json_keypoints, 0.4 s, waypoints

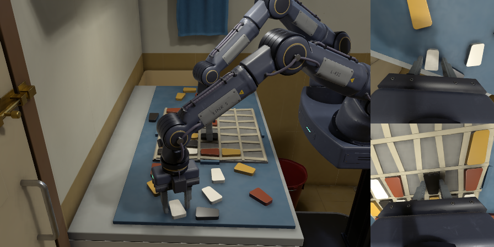R 513 54 38, -7 0 -100, 2 100 0, 35. L 602 411 30, 0 0 -100, -94 -35 0, 48. Base. Camera 533 1101 650, 5 -88 -48, -100 -5 -2
{"right": {"points": [521.3, 54.0, 157.8, 512.5, 26.5, 38.1, 513.4, 81.6, 38.1]}, "left": {"points": [602.1, 411.5, 150.1, 570.2, 399.2, 30.1, 634.0, 422.9, 30.0]}, "base": [0.0, 0.0, 0.000]}

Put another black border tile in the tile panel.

{"right": {"points": [521.5, 54.6, 156.6, 512.4, 19.4, 37.0, 513.6, 89.4, 36.8]}, "left": {"points": [602.3, 412.4, 149.0, 588.9, 407.0, 29.0, 615.3, 416.7, 28.9]}}
